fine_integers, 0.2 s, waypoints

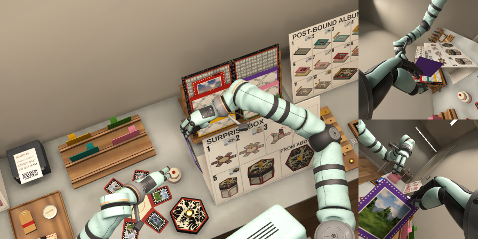R 528 11 359, -2 51 -86, 8 86 50, 0, tips 12 33 104, 20 42 106, 5 43 105. L 435 138 340, 35 -27 -90, -19 92 -35, 25, tips 13 -21 104, 20 -58 105, 5 -58 106. Base. Camera 11 247 1676, 39 -16 -91, -38 -93 0
52808,1142,35874,-1134,-29877,-8107,0,1207,3323,10427,1982,4230,10564,483,4296,10528,43495,13805,33951,-3621,27622,-4642,2454,1258,-2079,10443,2015,-5815,10538,538,-5771,10574,0,0,0

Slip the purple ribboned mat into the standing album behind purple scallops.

55936,1450,39388,-3491,-30129,-7929,0,1340,4412,10027,1820,3691,10338,457,3907,10299,46294,16709,31885,-5848,27583,-4939,2480,1270,-2035,10443,2054,-5761,10536,536,-5783,10571,-4,0,1
